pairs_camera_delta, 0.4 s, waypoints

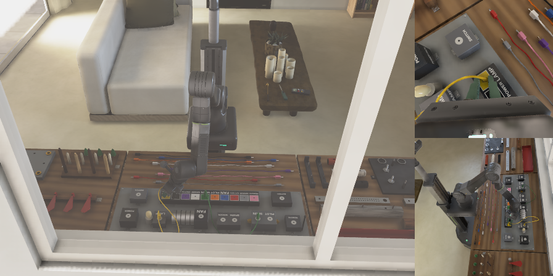R -188 252 1866, -41 54 74, 52 -53 67, 19. Base. Camera 1422, 0 -78 -63

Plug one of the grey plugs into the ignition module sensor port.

position x=+20 y=-101 z=-85 rotation rx=-9.2 ry=+9.0 rz=-11.5 | base forward=+0 left=+0 turn_left=+0.0
